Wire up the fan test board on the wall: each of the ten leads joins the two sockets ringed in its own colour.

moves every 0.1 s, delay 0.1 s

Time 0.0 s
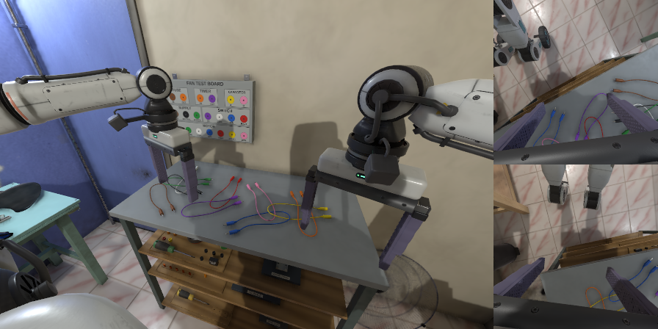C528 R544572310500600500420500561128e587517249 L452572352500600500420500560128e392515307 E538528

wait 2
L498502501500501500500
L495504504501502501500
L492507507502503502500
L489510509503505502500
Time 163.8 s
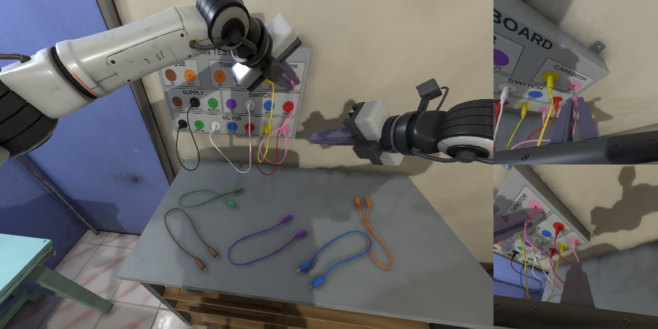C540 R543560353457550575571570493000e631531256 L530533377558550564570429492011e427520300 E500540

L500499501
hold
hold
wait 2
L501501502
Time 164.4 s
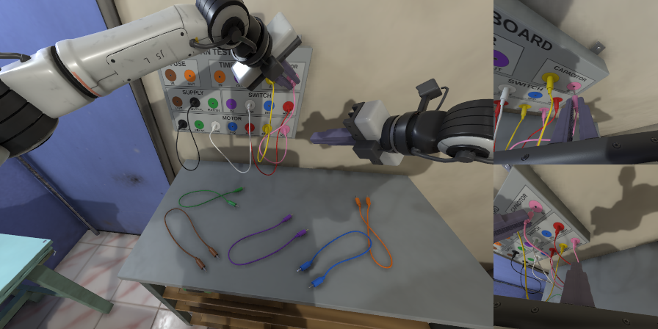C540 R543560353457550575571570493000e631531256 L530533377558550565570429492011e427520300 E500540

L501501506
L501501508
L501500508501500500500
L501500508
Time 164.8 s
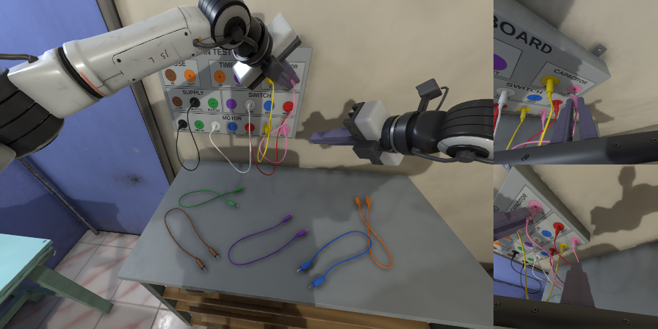C540 R543560353457550575571570493000e631531256 L530533380558550565570429492011e429520300 E500540

L501500509
L501500509500499500500
L501500511
L501500512501499500500
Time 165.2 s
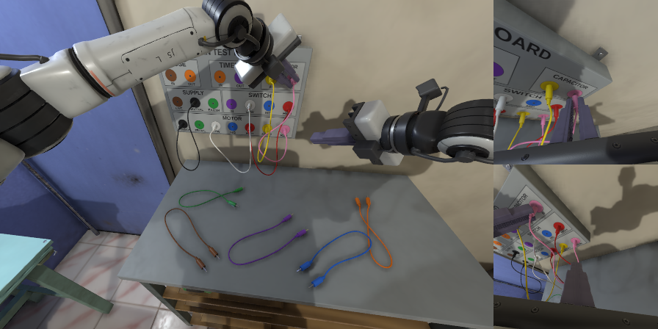C540 R543560353457550575571570493000e631531257 L531533383557550565571430492011e432520301 E500540

L501500514
hold
L500500509
L499500503
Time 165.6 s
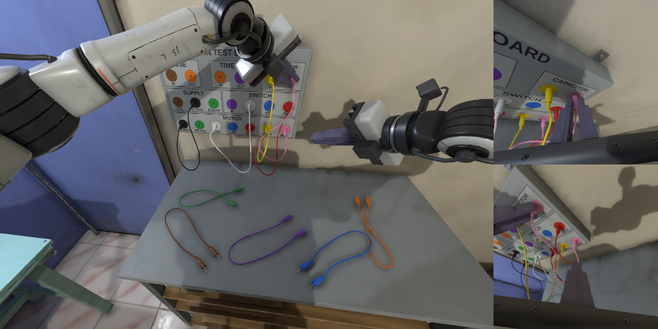C540 R543560353457550575571570493000e631531257 L531533384557551564571430492011e433520301 E500540

L499500498501499499500
L499500497
L499500497
hold
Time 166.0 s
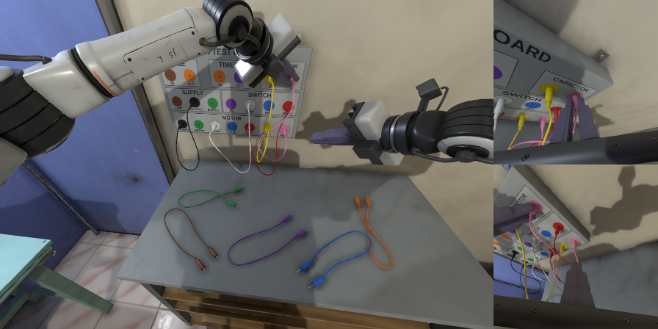C540 R543560353457550575571571493000e631531256 L531533383557550565570429492011e431521300 E500540

hold
L499500497500501501515
hold
hold
hold
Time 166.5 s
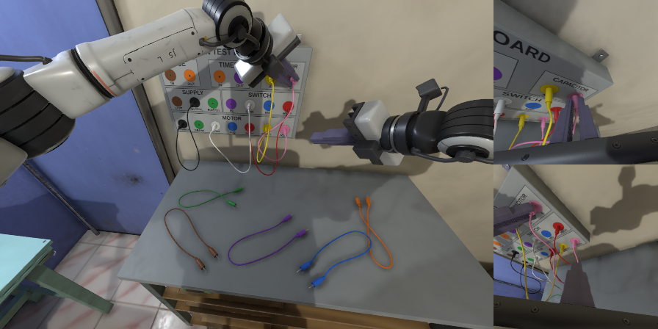C540 R543560353457550575571570493000e631531256 L531533383558550565571430491026e431521300 E500540

hold
hold
R500501499501498500531 L498498497
R499504495502495499500 L494494492
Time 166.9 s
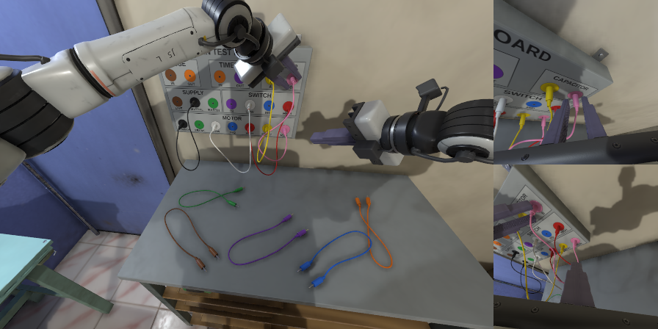C540 R543560353457550575571571493000e631531256 L531533383558550565571430491026e431520300 E500540

R500507491504491498500 L488490485
R500510487505486497500 L483486478
R499513483506483495500 L481484473
R500514482507482495500 L480485469499499499500e472488490
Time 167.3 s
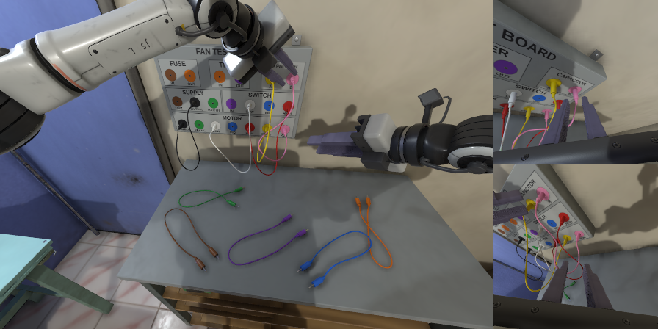C540 R543565347445547569574567513031e634534249 L524527373558550565570430491026e421518298 E500540

R500514482507481495500 L480487468498499499523
R500514482507481495500 L480495469494498499500
R500515481508481495500 L479505471489496498500
R500515481508481495500 L479510472486495496500
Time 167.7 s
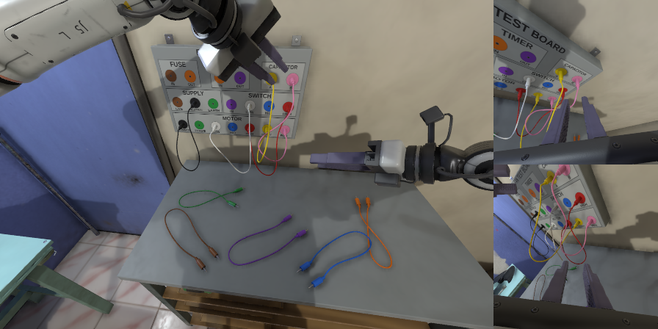C540 R543572339431545556570558540031e636536242 L515525360556553563569427500034e410515293 E500540

R500516478508479494500 L479517473482493495500
R500519475509476493500 L478525474477491494500
R501520473510473493500 L478529475474490493500
R502520471511472493500 L478531475474490492500
